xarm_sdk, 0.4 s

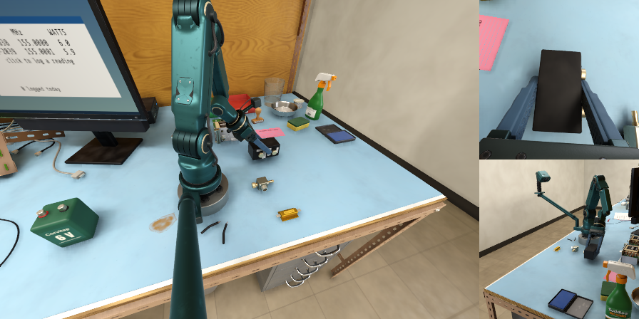R 240 117 60, 67 1 -74, 1 -100 0, 55. Camera 22 -319 414, 20 72 -66, 96 -27 0
arm.set_servo_cartesian([239.6, 116.8, 59.6, -179.9, -42.3, 0.4])
arm.set_gripper_position(584)

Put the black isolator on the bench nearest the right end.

arm.set_servo_cartesian([234.0, 116.7, 71.5, -179.8, -42.4, 0.4])
arm.set_gripper_position(480)
